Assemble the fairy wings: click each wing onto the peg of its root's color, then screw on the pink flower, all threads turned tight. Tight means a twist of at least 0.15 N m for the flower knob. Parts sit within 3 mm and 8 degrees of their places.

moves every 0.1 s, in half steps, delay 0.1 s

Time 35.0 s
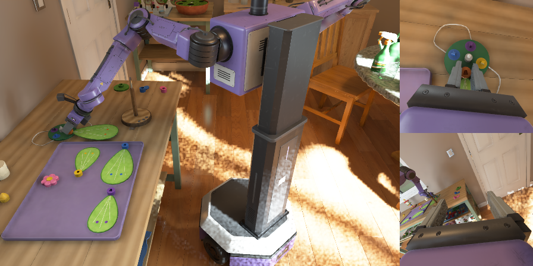C536 R576628638401507510511529595094e662564584 L361676503434575510515500599024e446581539

hold
hold
L498502500500500500510
L498502500500500500509
hold
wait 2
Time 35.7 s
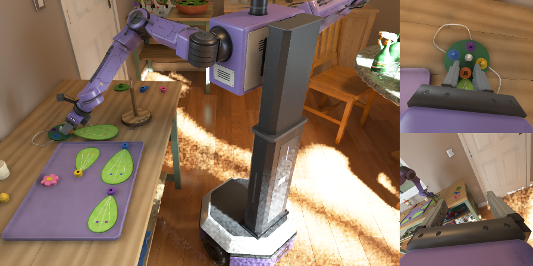C536 R575628638401507510511529595094e662564584 L361676503434575510514500599033e446581539

L502484500500500498500
L502466498
L505450488498494498500
L513446473498488498500e514456503
L526452442498472498500e514460503
L541462410500456498503e510466499
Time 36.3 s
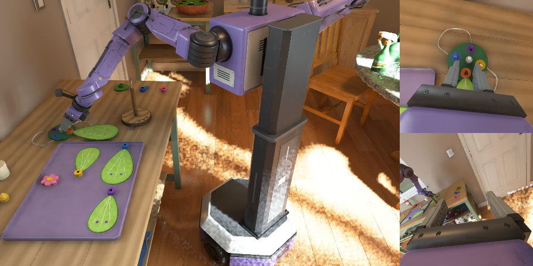C536 R575628638401507510511529595094e662564584 L362670502435575508512500599033e447575539

L552476383500444498500e505472494
L559486371500440498500e499480490
L561494367498438498500e492486483
L563496368498436498500e486484475
L563500370498436498500e481486468
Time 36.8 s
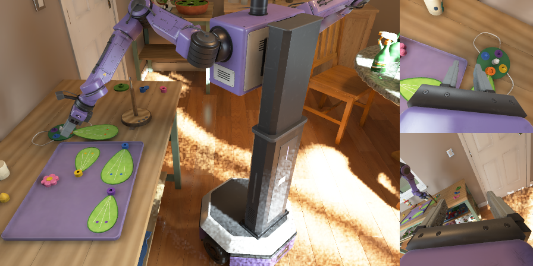C536 R575628638401507510511529595094e662564584 L370665483437576488481500598036e448569538

L565500370500436498503e478484460
L565502370500438498500e474484453
L567502372500438498500e472482441
L562506381500442498500e470484435
L556510397500448498500e474486439
